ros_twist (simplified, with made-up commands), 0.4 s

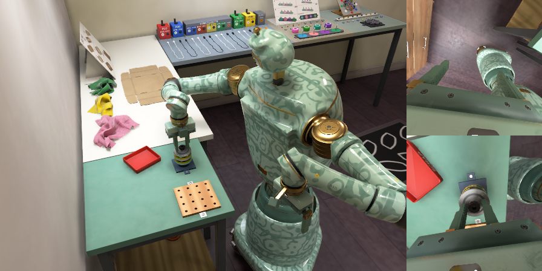R 420 -200 96, 0 -1 -100, -99 15 0, 35. L 313 320 136, -9 0 -100, 0 -100 0, 110. Base. Camera 843 780 924, -38 -71 -59, -87 50 -4

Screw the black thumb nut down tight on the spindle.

right_twist: {linear: {x: 0.000, y: 0.001, z: 0.008}, angular: {x: 0.00, y: 0.00, z: -0.94}}
right_gripper: {position: 0.022}
left_twist: {linear: {x: 0.000, y: 0.000, z: 0.000}, angular: {x: 0.00, y: 0.00, z: 0.00}}
left_gripper: {position: 0.110}
cmd_vel: {linear: {x: 0.000, y: 0.000}, angular: {z: 0.000}}
